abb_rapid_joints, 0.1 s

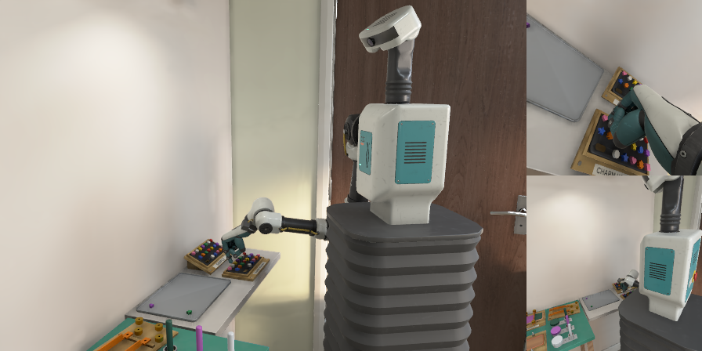R joints -6 12 107 -10 -66 35, 417 -336 877, 5 -2 -100, 88 -47 5, 0, tips 24 45 82, 17 48 124, 6 44 75, -10 40 67, -22 38 61. Torso joints 453. Base. Camera 451 1013 1445, -11 -98 -19, -99 11 0
MoveAbsJ [-6.0,11.6,106.7,-9.8,-66.1,34.5], vmax, fine, tool0;
g_MoveTo 0.0;
Set_thumb [23.5,45.1,81.9];
Set_index [17.2,47.8,124.3];
Set_middle [5.8,43.9,74.7];
Set_ring [-9.9,39.9,67.1];
Set_little [-22.4,38.1,60.6];
Set_torso [453.0];
Set_base [0.0,0.0,0.0];

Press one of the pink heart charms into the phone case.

MoveAbsJ [-9.1,11.8,106.5,-11.6,-58.5,38.0], vmax, fine, tool0;
Set_thumb [20.7,44.4,79.9];
Set_index [17.2,47.2,124.4];
Set_middle [5.8,43.6,75.3];
Set_ring [-9.9,39.8,66.6];
Set_little [-22.3,38.9,59.4];
